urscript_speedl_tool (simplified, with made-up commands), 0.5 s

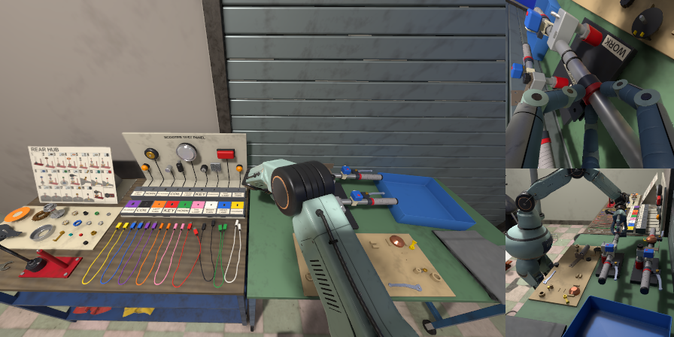R 211 610 505, 84 54 2, -54 84 -2, 24, tips 0 -15 144, 19 12 146, -18 13 146. Base. Camera 739, 0 64 77, 100 0 0

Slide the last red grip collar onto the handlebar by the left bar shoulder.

speedl(in_tool([0.000, 0.014, -0.022, 0.00, 0.00, 0.00]), a=5)
rq_move(240)
set_thumb([0.000, -0.012, 0.002])
set_index([0.012, 0.008, 0.003])
set_middle([-0.013, 0.006, 0.004])
set_base([0.000, 0.000, -0.002])
